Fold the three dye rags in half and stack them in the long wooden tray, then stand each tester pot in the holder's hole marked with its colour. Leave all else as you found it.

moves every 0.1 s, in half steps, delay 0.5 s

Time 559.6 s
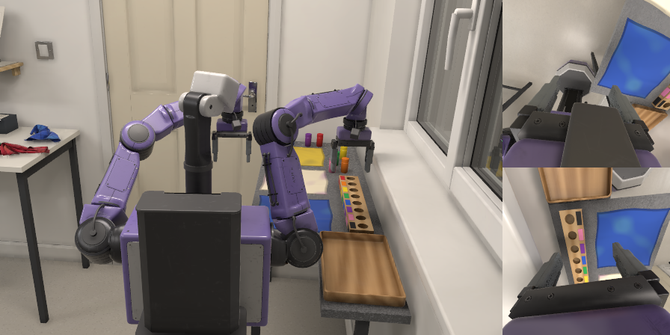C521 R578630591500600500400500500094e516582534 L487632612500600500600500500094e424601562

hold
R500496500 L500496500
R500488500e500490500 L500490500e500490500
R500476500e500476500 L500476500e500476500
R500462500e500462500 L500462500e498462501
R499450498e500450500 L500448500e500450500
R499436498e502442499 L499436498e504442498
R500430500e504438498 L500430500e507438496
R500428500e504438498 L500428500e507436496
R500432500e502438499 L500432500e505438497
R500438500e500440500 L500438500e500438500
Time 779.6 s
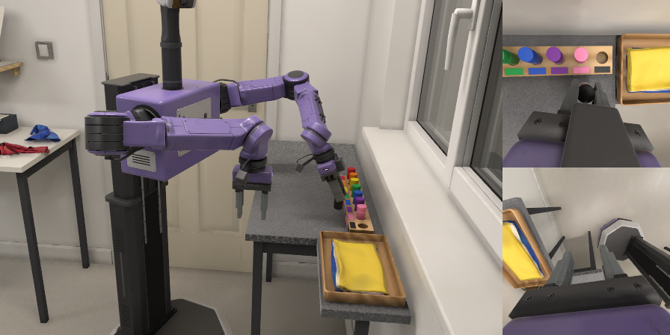C521 R503638525500600500401500511050e425575495 L580655586542590487470500405029e543584676

hold
hold
hold
hold
hold
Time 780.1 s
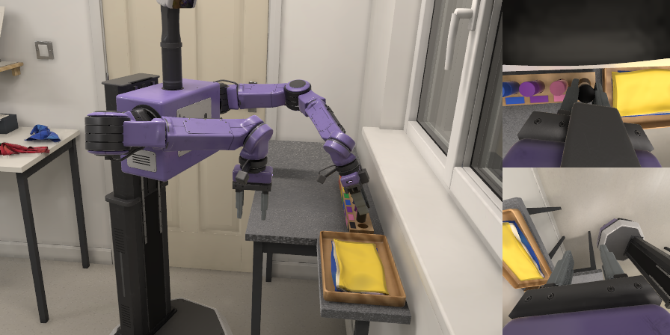C521 R503638525500600500401500511050e425575495 L591659578542590486470500405029e543589663

L501500502e501506502
L499502503e502510504
L500506504
L499508503
L501510502
L500510500
L500512500
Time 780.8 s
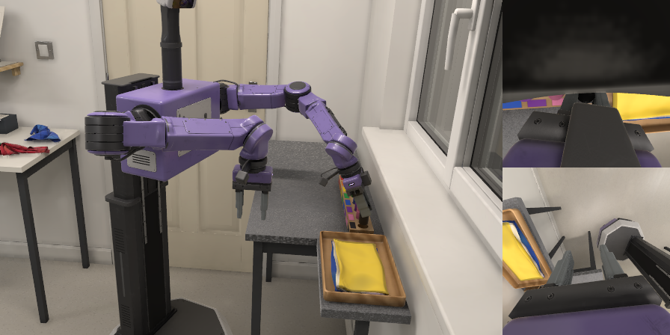C521 R503638525500600500401500511050e425575495 L592660578542590486470499405029e543590663

L500512500
L500512500
L500512500
L500512500
L498514501
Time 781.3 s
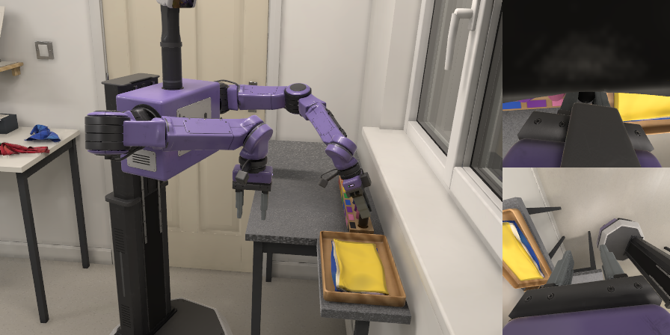C521 R503638525500600500401500511050e425575495 L592662578542590486470499405029e543592663

L498514501
L498514501
L500512500
L500512500
L500512500
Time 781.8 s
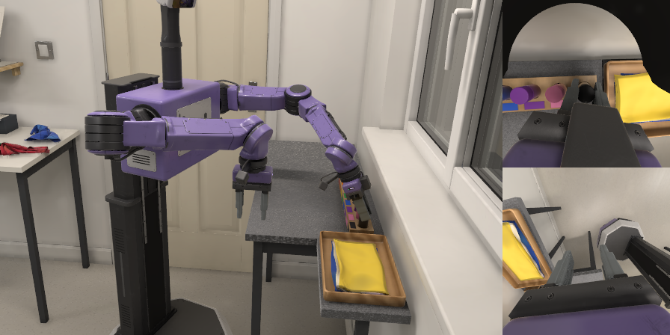C521 R503638525500600500401500511050e425575495 L592664578542590486470500405029e543593663

L500514500
L500512500
hold
L500500500
hold
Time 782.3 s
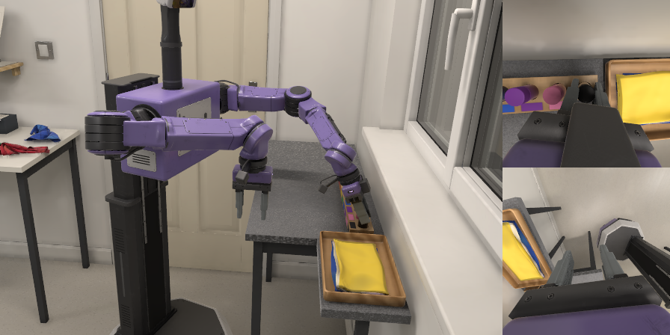C521 R503638525500600500401500511050e425575495 L592667578542590486470499405029e543594662

hold
hold
hold
hold
L498500501500500500510
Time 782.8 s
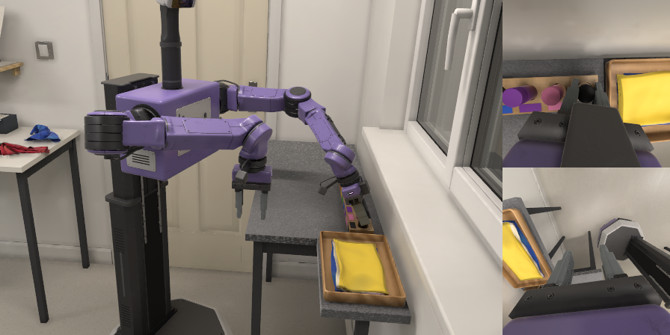C521 R503638525500600500401500511050e425575495 L592667578542590486470500405029e543594662

hold
hold
hold
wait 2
L496490502
L491478505
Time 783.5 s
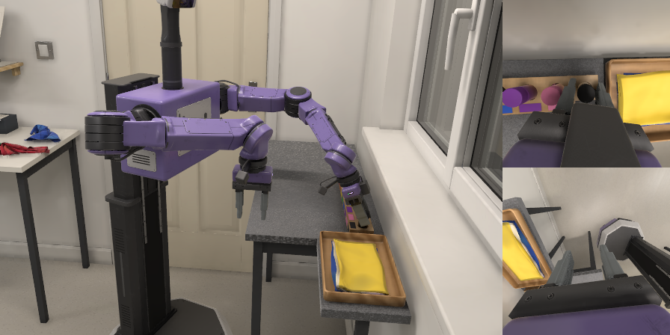C521 R503638525500600500401500511050e425575495 L592667578542590486470500405039e543594662

L478454510
L464434517
L449428544501494502500
L438432575503488501500
L435444602503484501500
L435454620503480501500
L441460630501480502500e484466621
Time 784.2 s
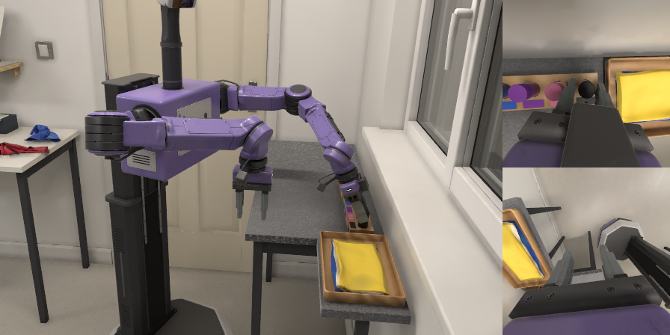C521 R503638525500600500401500511050e425575495 L589662579542590486469499405039e543591665

L448464638501478502500e477476624
L454466641501480502500e469484626
L458470644501480502500e461494629
L463472645501478502500
L466474646501478502500
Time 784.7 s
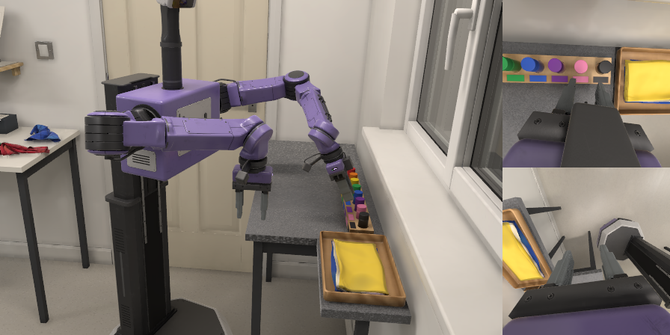C521 R503638525500600500401500511050e425575495 L577651599543590491479500402039e542581682

L469476647502478499500
L469478647502478499500
L471478648502478499500
L471478648501476502500
L471480648501476502500
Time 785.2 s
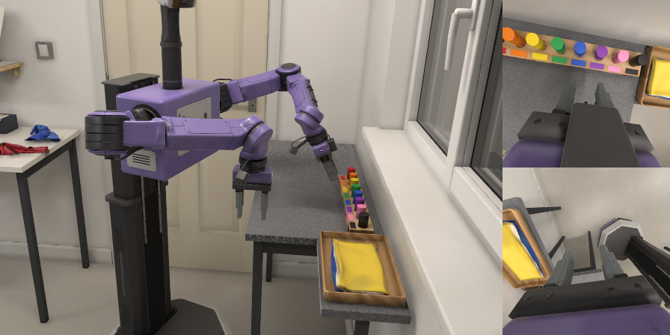C521 R503638525500600500401500511050e425575495 L571645622544590496491500400039e535580706

L469482647501474502500
L469482647501474502500
L469482647501472502500
L470484649501472502500
L472486650503472501500e368584542
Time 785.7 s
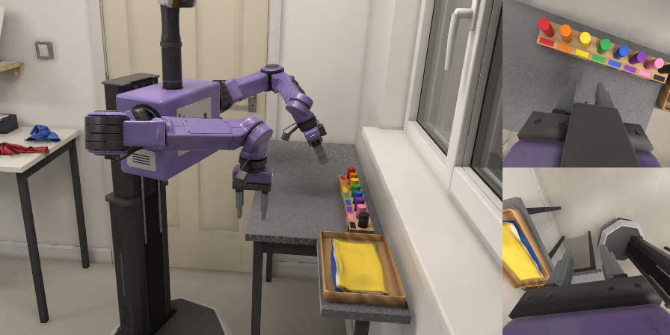C521 R503638525500600500401500511050e425575495 L565641652544590503506500400039e519587729

L473486651503470501500e369574531
L474486653503470501500e372556520
L474486653503468501500
L474488653503468501500
L477490645503470501500e394516503
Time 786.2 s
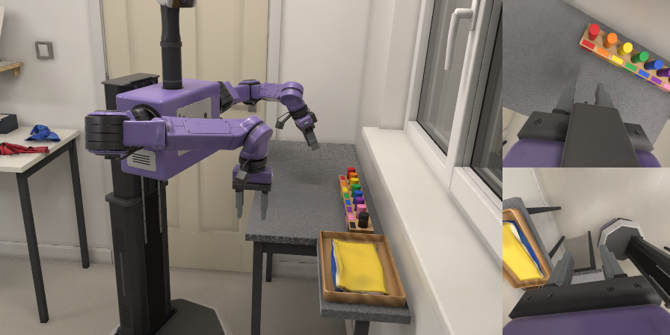C521 R503638525500600500401500511050e425575495 L560637679543590509522499403039e496606743

L478492631503472501500e408496502
L484494604502478499500e428486501
L488496575502484499500e448480501
L494496544
L497498524
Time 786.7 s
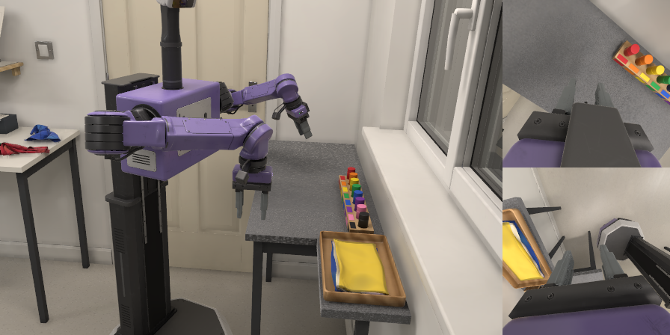C521 R503638525500600500401500511050e425575495 L556635703540590516539500408039e474615745

hold
hold
hold
hold
hold
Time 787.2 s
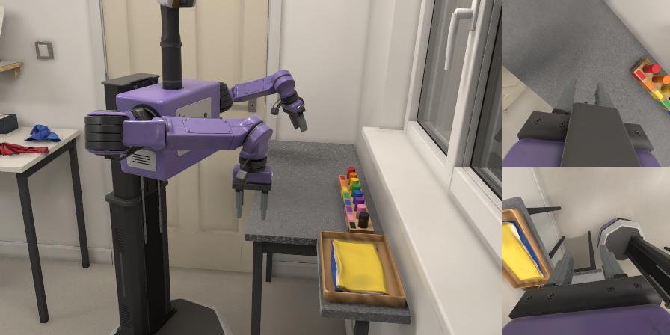C521 R503638525500600500401500511050e425575495 L554634717539590521548500412039e464613745

hold
hold
hold
hold
hold
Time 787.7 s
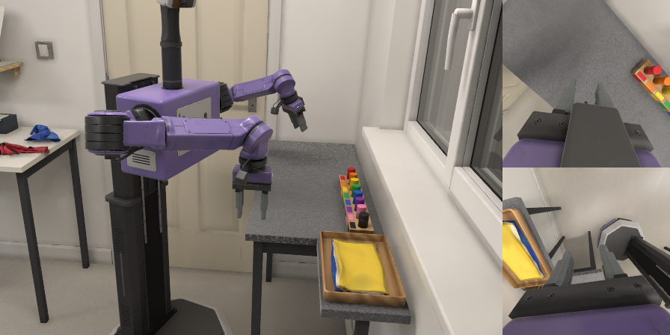C521 R503638525500600500401500511050e425575495 L554634718539590521548500412039e463612745

hold
hold
hold
hold
hold
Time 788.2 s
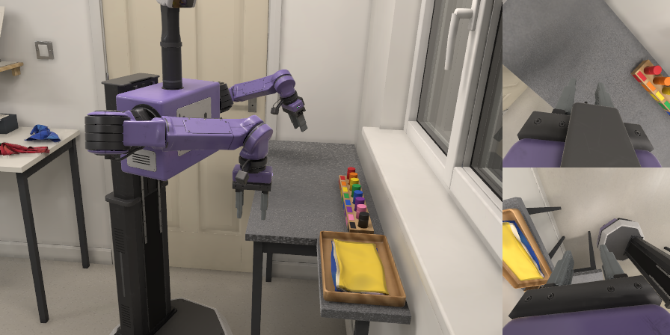C521 R503638525500600500401500511050e425575495 L554634718539590521548500412039e463612745

done
